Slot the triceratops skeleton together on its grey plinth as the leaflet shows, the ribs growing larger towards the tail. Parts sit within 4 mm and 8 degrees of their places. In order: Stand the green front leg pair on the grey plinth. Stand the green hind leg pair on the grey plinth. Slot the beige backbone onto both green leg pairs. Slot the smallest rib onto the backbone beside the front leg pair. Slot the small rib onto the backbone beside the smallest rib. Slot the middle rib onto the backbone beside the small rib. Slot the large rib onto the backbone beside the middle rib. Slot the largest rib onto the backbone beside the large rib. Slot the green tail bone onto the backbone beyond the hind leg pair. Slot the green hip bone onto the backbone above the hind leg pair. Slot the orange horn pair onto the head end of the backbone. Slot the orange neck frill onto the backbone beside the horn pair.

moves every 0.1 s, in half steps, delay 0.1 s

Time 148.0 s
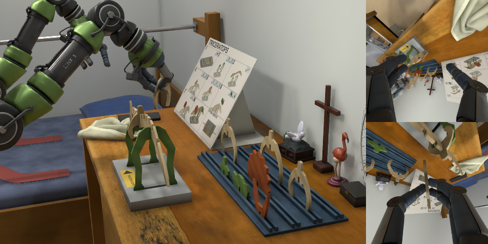C519 R479587581521582553410495543000t500492644i512509646m488509646e394586513 L431583639534586461546520586079t500549645i512452647m488453647e355593610

R458432469506562488500
R446436466508570489500
R435458467510576493500
R432488469511576495500
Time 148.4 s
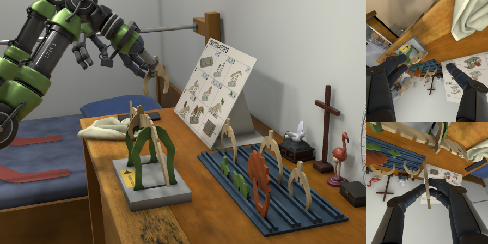C519 R473576576544579544431498572000t500492644i512509646m488509646e390587516 L431583639534586461546520586079t500549645i512452647m488453647e355593610

R438540477509568496500
R451586486506556495500
R467606491503538496500
R482600495501522497500
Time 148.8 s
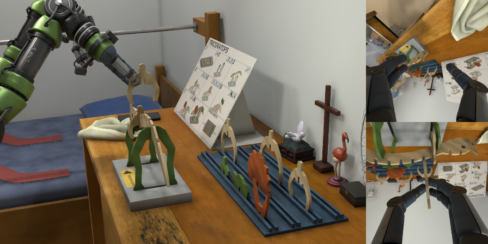C519 R463583572560575528462495593000t500492644i512509646m488509646e382590517 L431583639534586461546520586079t500549645i512452647m488453647e355593610

R492580497
R496560497
R498536496
hold
